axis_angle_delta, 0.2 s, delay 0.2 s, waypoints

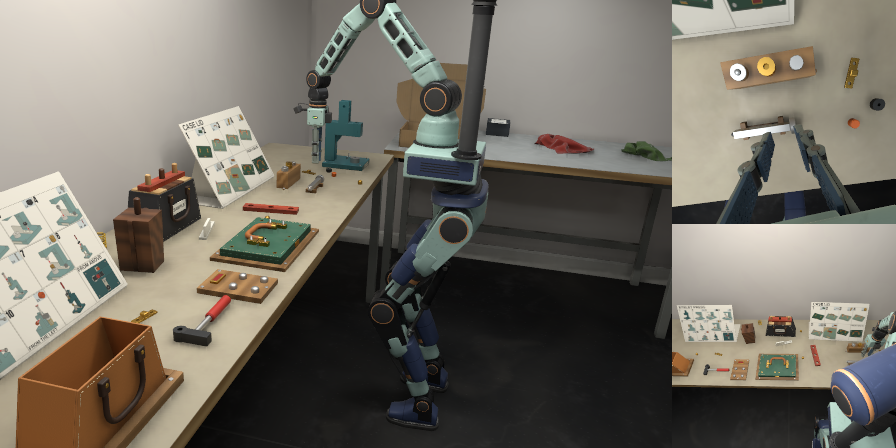R 485 -129 113, 0 1 -100, 16 -99 -1, 34. Base. Camera -225 1858 638, 28 -89 -35, -95 -31 4

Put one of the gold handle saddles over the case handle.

position: 5.7 -9.7 -0.1; rotation: -0.01 -0.01 -1.00 15.3
base: -0.1 -0.1 0.0
